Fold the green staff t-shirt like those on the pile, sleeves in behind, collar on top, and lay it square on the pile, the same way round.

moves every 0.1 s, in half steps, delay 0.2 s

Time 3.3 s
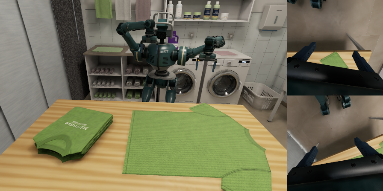C527 R516580584501600500596499472110e458539631 L622603551500600500596500473110e664560613

hold
B504501502
B513503508
B526507516
B538510523
B548513529
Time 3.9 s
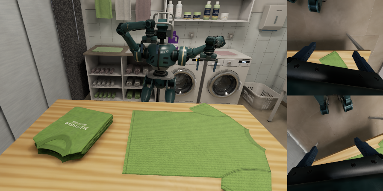C527 R517580580501600500597499474110e458539628 L624603549500600499597500475110e665560612

B555515533
B558516536
B559517537
B557516536
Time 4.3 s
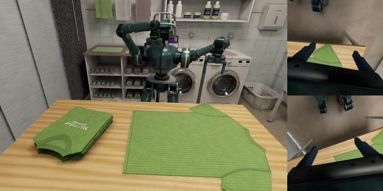C527 R525580555501600500598499483110e462539599 L634603534500600499599500484110e669560601

B552515532
B545512527
B535509521
B523506515
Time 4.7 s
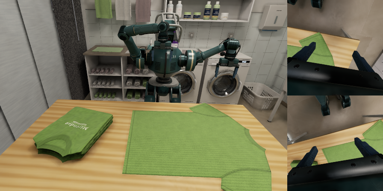C527 R538580527501600500600499493110e470539564 L648604518500600500600500494110e676560588

B510503507
hold
hold
hold
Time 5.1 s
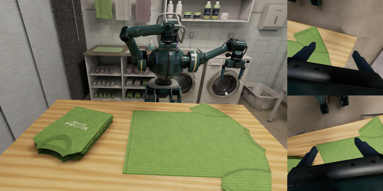C527 R543580518500600500600500497110e475539549 L654604513500600500600500498110e679560583

hold
hold
hold
R487502490496500501500 L489500499496500501500
R474504480493500501494 L478500495493500501494
